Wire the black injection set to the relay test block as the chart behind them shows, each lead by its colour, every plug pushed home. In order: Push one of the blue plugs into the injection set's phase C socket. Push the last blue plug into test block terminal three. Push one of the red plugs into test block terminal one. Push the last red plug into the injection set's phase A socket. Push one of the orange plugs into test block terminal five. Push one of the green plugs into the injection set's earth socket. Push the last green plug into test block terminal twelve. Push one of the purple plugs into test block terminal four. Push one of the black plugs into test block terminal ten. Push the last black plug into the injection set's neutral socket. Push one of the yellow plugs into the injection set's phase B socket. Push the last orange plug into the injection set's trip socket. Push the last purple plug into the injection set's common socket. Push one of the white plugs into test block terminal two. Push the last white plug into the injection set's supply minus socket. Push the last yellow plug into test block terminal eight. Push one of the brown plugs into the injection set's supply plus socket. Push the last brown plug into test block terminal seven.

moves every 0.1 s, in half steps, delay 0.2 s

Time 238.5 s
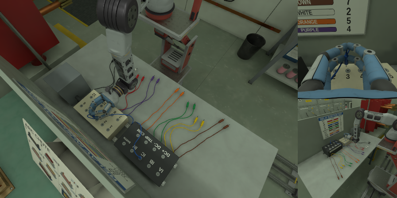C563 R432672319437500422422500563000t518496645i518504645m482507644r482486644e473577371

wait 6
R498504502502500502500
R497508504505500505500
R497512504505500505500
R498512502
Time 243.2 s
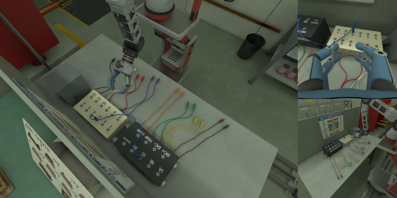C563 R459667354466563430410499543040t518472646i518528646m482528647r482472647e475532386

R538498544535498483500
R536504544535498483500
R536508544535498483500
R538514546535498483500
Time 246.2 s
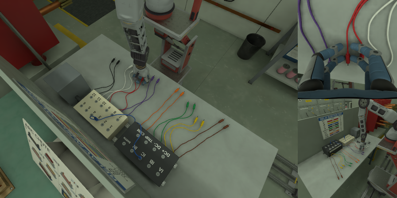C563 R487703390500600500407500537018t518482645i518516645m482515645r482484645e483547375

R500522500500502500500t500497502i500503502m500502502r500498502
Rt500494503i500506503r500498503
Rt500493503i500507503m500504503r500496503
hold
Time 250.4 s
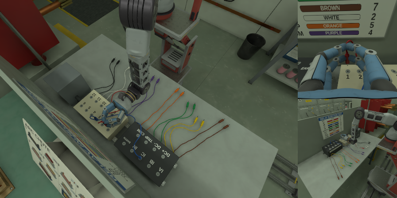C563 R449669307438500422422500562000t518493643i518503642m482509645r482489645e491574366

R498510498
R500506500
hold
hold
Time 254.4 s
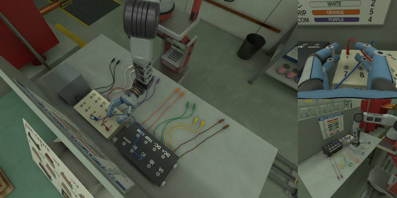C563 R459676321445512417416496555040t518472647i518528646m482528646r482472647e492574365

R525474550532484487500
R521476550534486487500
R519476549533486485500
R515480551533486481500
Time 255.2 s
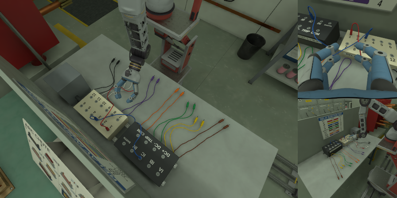C563 R468668341468556423406495535040t518472647i518528646m482528647r482472647e485542377

R512494558537498485500
R513498561538500487500
R513502563538502487500
R513508563539502485500
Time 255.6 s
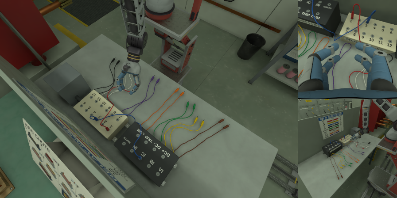C563 R472668355479578441405498532040t518472647i518528646m482528647r482472647e484524389

R511512564537502485500
R509518566537502485500
R510524568537502485500
R510534568539504485500
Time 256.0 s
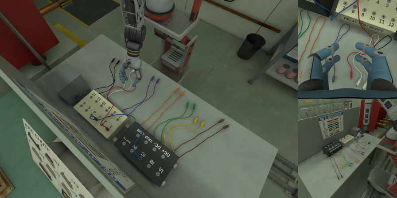C563 R474670370487592464406499533040t518472647i518528646m482528647r482472647e484518395

R510544570539504485500
R508560570537504485500
R507572566532504487500
R505572549522504491500
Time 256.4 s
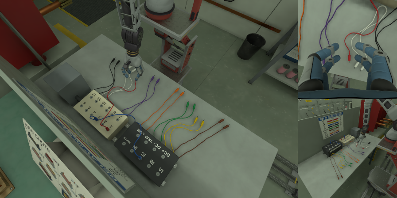C563 R476678383495599487406500535040t518472647i518528646m482528647r482472647e481520394

R504562531509504495500
R504546515
R501532506
R500516502
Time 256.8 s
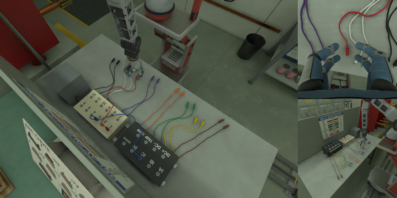C563 R477692393500600500407500537040t518472647i518528646m482528647r482472647e474533386

hold
R500502498
hold
hold
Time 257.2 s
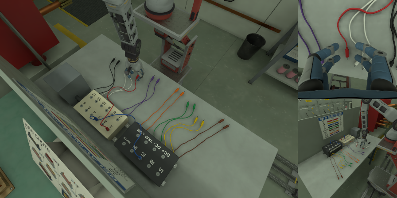C563 R477695393500600500407500537040t518472647i518528646m482528647r482472647e473538384

hold
R504508501t500504500i500497500m500497500r500504500
R506518499t500505500i500495500m500495500r500505500
R504524499t500505500r500505500
R502524500t500505500i500495500m500495500r500505500
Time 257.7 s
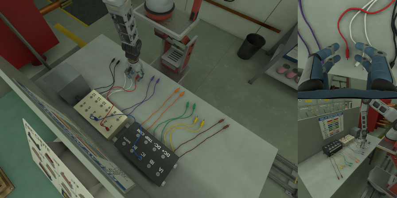C563 R478697393500600500407500537035t518475647i518526646m482525646r482475647e473540383

R500526500t500504500i500495500m500495500r500504500
R500526500t500504499i500494499m500494499r500506499
R500522500t500513495i500481493m500481493r500520493
R500520500t500501500i500499500m500499500r500501500
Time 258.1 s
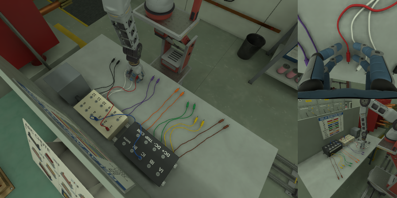C563 R478701393500600500407500537025t518480647i518521646m482520646r482479647e473544381

R500520500t500497502m500504502
R500522500i500509504m500508503r500491503
Rt500493502i500511505m500508503r500491503
Rt500492503i500512506m500510504r500490504
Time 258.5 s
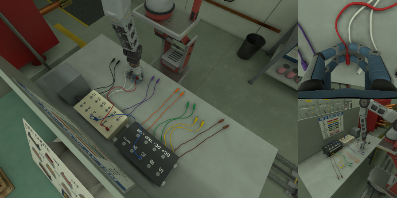C563 R478704393500600499407500537009t518487644i518512643m482513644r482487644e472547379

R500522500502500500500t500490503i500514506m500511504r500489504
Rt500490504i500516507m500512505r500487505
Rt500489504i500517507m500513505r500486505
Rt500494503i500510505m500507504r500492504
Rt500500502i500503503m500500502r500500502
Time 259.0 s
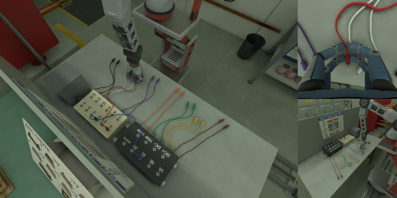C563 R478704393500600500407500537011t518485645i518512643m482514644r482486644e472547379

Rt500502502i500501503m500499502r500501502
Rm500498501r500502501
R500526500t500503501i500500502m500497501r500503501
Rt500504500i500499502
Rt500505500i500503502m500497501r500503501
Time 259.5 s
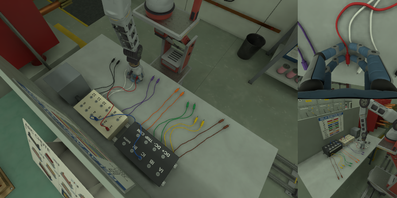C563 R478703393500600500407500537010t518485646i518511645m482515646r482486646e472547379

Rm500501500r500499500
Rt500504500
Rt500504501
Rt500504501i500503502m500502501r500498501
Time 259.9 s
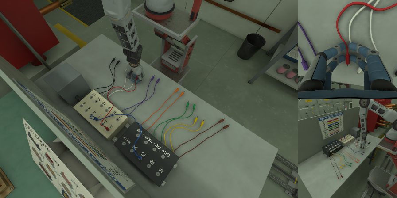C563 R478703393500600500407500537006t518489646i518511645m482514646r482487646e472547379

hold
Rt500505500i500503502m500502501
hold
Rt500505500
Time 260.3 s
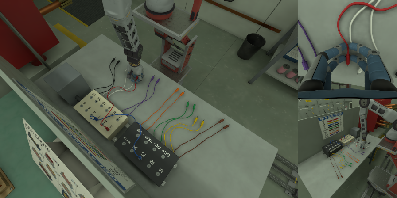C563 R479703393500600499407500537005t518491647i518513645m482515646r482487646e472547379

Rt500504500r500498501
hold
Rt500504500
Rt500504498i500495499m500494498r500506498
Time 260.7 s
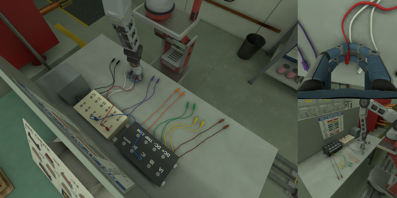C563 R478703393500600499407500537000t518496646i518512645m482515645r482487645e473547379

Rt500517490i500476489m500475488r500525488
Rt500528480i500461475m500460474r500540474
Rt500531477i500458470m500458470r500542469
hold
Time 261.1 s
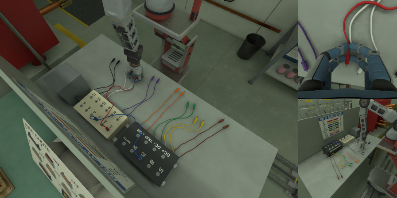C563 R478703393499600499407500537000t518498645i518512644m482513644r482489644e473547379

Rt500530478
Rt500528479i500462472r500540470
Rr500540471
hold
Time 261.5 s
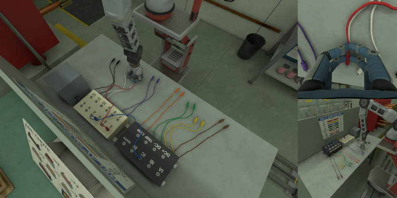C563 R478704393500600500407500537000t518500644i518509643m482512643r482490643e473548379

R498520500
R500510500
R500496498
R503476490500498498500
R511454481500494500500i500461472
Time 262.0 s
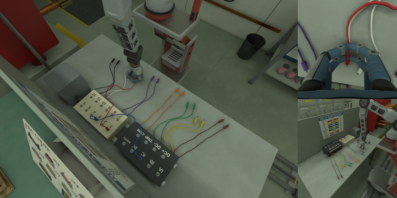C563 R478703393500600500407500537000t518500644i518509643m482511644r482490644e473547379

R520432462500488500500
R529422442498484502500
R535424428492482503500
R540430423485482504500
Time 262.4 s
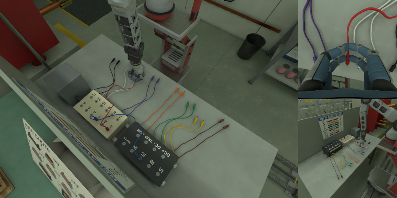C563 R482691386499600499405500530000t518500644i518509643m482511644r482490644e482533383

R540438419481482505500
R541442415479484505500
R539448411477484505500
R539452411477486503500
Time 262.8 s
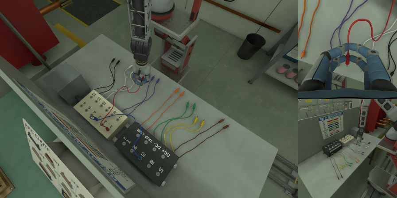C563 R491677369497599486402499518000t518500644i518509643m482511644r482490644e495521388

R540456409475488502500
R538456407475488502500
R536460404473488504500
R534462404471490504500
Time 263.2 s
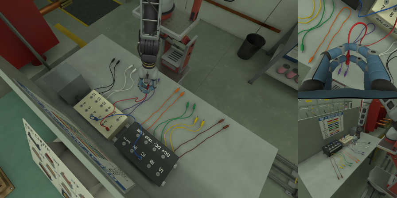C563 R498669352496596472400499510000t518500644i518509643m482511644r482490644e502517391

R535464402469492502500
R533466402470492500500
R531470401467492501500
R527472399465494501500
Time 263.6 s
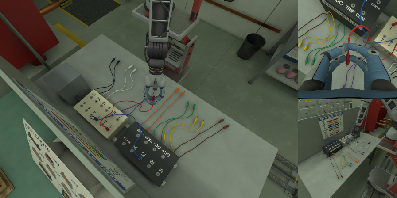C563 R506660328498587451400499502000t518500644i518509643m482511644r482490644e509516391

R525476399465496501500
R523478398464496501500
R520482402463500505500
R518486408464504509500
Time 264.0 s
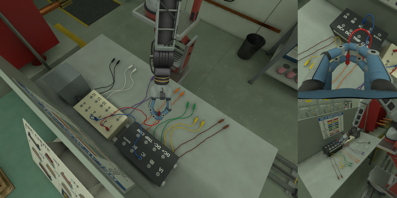C563 R512654307499573431400498499000t518500644i518509643m482511644r482490644e513521386

R516490417468510513500
R511492425469514518500
R508496430469518518500
R504500434469522516500
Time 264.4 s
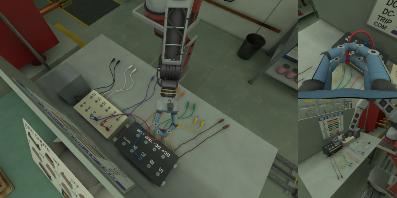C563 R515651290492557418400492504000t518500644i518509643m482511644r482490644e517528381

R501504437470524512500
R501506439470524510500
R498510443468526510500
R496512447469526508500
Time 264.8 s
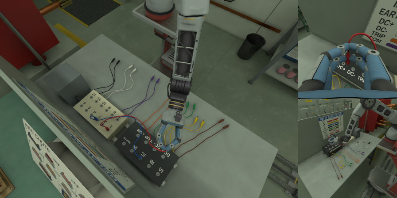C563 R515650276474537411404485522000t518500644i518509643m482511644r482490644e525541375

R493516450471528504500
R491518452471528502500
R490524456474528500500
R489528462474528498500
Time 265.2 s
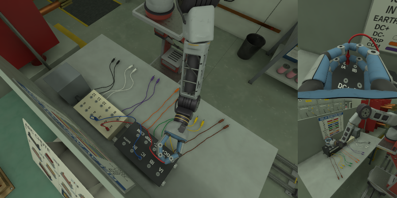C563 R514653263454514412411489545000t518500644i518509643m482511644r482490644e533563367

R490530470478526499500
R491530478482520497500
R492526487490512499500
R493524491496504499500
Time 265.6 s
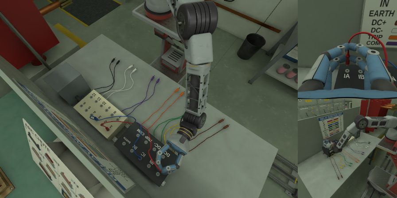C563 R511657257440502420420497560000t518500644i518509643m482511644r482490644e536580365

R497518495
R498512498
hold
R500502500500500500500
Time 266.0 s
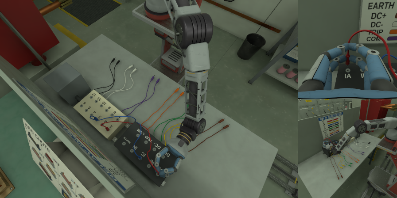C563 R510662256437500422422500563000t518500644i518509643m482511644r482490644e536590365

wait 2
R500502500
R500506498505500507500
R501508496510500514500
R501510496508500511500
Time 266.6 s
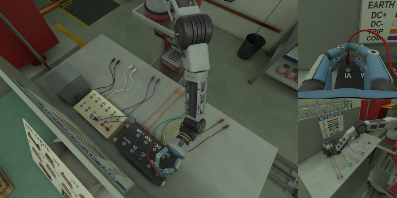C563 R510662256437500422422499563000t518500644i518509643m482511644r482490644e536591365

R500510498
R500512500
R500512500
R500514500
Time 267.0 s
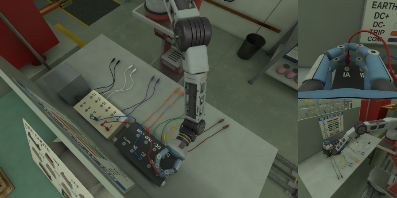C563 R510664255437500422422492562000t518500644i518509643m482511644r482490644e536593365

R500512500
R502512500
R502512500r500540470
R502514502
